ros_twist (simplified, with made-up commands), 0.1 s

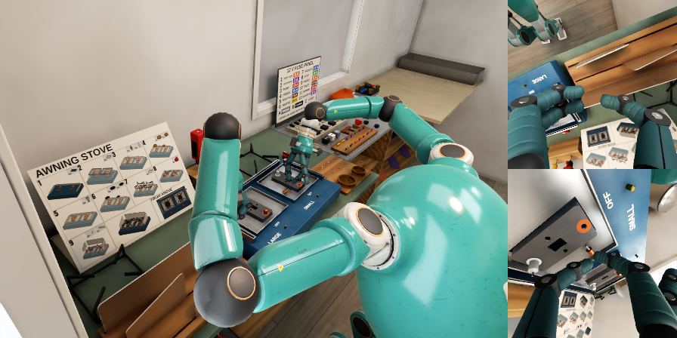R 463 15 115, -16 52 -84, -93 22 31, 48, tips 0 -8 143, 12 9 144, -12 104 128. L 331 391 225, 0 0 -100, 25 97 0, 20, tips 0 19 129, 12 -18 131, -12 -18 131. Base. Camera -137 725 752, 62 -56 -55, -64 -76 5

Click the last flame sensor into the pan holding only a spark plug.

right_twist: {linear: {x: -0.003, y: 0.037, z: -0.010}, angular: {x: -0.61, y: -0.20, z: 0.01}}
right_gripper: {position: 0.048}
right_thumb: {thumb_x: 0.000, thumb_y: 0.000, thumb_z: 0.000}
right_index: {index_x: 0.000, index_y: 0.000, index_z: 0.000}
right_middle: {middle_x: 0.000, middle_y: 0.000, middle_z: 0.000}
left_twist: {linear: {x: 0.000, y: 0.000, z: 0.000}, angular: {x: 0.00, y: 0.00, z: 0.00}}
left_gripper: {position: 0.021}
left_thumb: {thumb_x: 0.000, thumb_y: 0.000, thumb_z: 0.000}
left_index: {index_x: 0.000, index_y: 0.000, index_z: 0.000}
left_middle: {middle_x: 0.000, middle_y: 0.000, middle_z: 0.000}
cmd_vel: {linear: {x: 0.000, y: 0.000}, angular: {z: 0.00}}
